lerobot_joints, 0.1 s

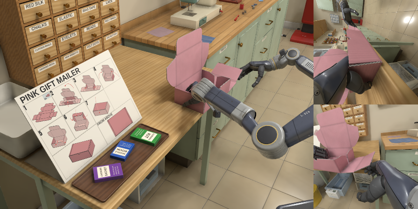R joints 57 18 -38 91 62 -63 -4, 541 -226 815, 23 69 -68, 97 -13 19, 65, tips 15 6 124, 21 85 125, 4 87 125, -12 90 122, -28 92 108. L joints 30 59 -66 59 87 -47 -103, 682 102 819, 69 -7 -72, 9 100 -1, 25, tips 15 -25 125, 20 -65 125, 4 -66 125, -12 -62 121, -28 -63 109. Torso joints 497. Base. Camera 171 1157 1554, 45 -71 -54, -84 -54 0
{"right_j1.pos": 57.5, "right_j2.pos": 18.4, "right_j3.pos": -38.5, "right_j4.pos": 90.7, "right_j5.pos": 62.0, "right_j6.pos": -62.9, "right_j7.pos": -4.2, "right_grip.pos": 67, "right_thumb_x.pos": 14.9, "right_thumb_y.pos": 6.2, "right_thumb_z.pos": 124.2, "right_index_x.pos": 20.8, "right_index_y.pos": 84.7, "right_index_z.pos": 125.4, "right_middle_x.pos": 3.7, "right_middle_y.pos": 87.0, "right_middle_z.pos": 125.1, "right_ring_x.pos": -12.4, "right_ring_y.pos": 89.9, "right_ring_z.pos": 122.0, "right_little_x.pos": -27.9, "right_little_y.pos": 91.9, "right_little_z.pos": 108.0, "left_j1.pos": 30.3, "left_j2.pos": 58.6, "left_j3.pos": -65.6, "left_j4.pos": 59.2, "left_j5.pos": 87.1, "left_j6.pos": -47.4, "left_j7.pos": -103.1, "left_grip.pos": 26, "left_thumb_x.pos": 14.7, "left_thumb_y.pos": -25.0, "left_thumb_z.pos": 124.6, "left_index_x.pos": 20.3, "left_index_y.pos": -64.9, "left_index_z.pos": 124.6, "left_middle_x.pos": 4.1, "left_middle_y.pos": -66.1, "left_middle_z.pos": 125.1, "left_ring_x.pos": -12.4, "left_ring_y.pos": -61.8, "left_ring_z.pos": 121.1, "left_little_x.pos": -27.6, "left_little_y.pos": -63.4, "left_little_z.pos": 109.1, "t1.pos": 496.5, "forward.pos": 0.0, "left.pos": 0.0, "turn_left.pos": 0.0}

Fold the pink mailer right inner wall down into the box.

{"right_j1.pos": 55.4, "right_j2.pos": 24.0, "right_j3.pos": -38.9, "right_j4.pos": 90.1, "right_j5.pos": 64.9, "right_j6.pos": -64.9, "right_j7.pos": -8.5, "right_grip.pos": 45, "right_thumb_x.pos": 14.9, "right_thumb_y.pos": 18.2, "right_thumb_z.pos": 124.2, "right_index_x.pos": 20.7, "right_index_y.pos": 72.7, "right_index_z.pos": 125.4, "right_middle_x.pos": 3.7, "right_middle_y.pos": 75.0, "right_middle_z.pos": 125.1, "right_ring_x.pos": -12.4, "right_ring_y.pos": 78.9, "right_ring_z.pos": 122.0, "right_little_x.pos": -28.0, "right_little_y.pos": 75.9, "right_little_z.pos": 109.0, "left_j1.pos": 30.3, "left_j2.pos": 56.6, "left_j3.pos": -65.4, "left_j4.pos": 58.5, "left_j5.pos": 87.5, "left_j6.pos": -45.7, "left_j7.pos": -107.0, "left_grip.pos": 24, "left_thumb_x.pos": 14.7, "left_thumb_y.pos": -27.3, "left_thumb_z.pos": 124.4, "left_index_x.pos": 20.8, "left_index_y.pos": -65.7, "left_index_z.pos": 125.1, "left_middle_x.pos": 4.1, "left_middle_y.pos": -66.1, "left_middle_z.pos": 125.1, "left_ring_x.pos": -12.4, "left_ring_y.pos": -61.7, "left_ring_z.pos": 121.1, "left_little_x.pos": -27.4, "left_little_y.pos": -64.2, "left_little_z.pos": 109.1, "t1.pos": 495.6, "forward.pos": 0.1, "left.pos": -0.1, "turn_left.pos": 0.0}
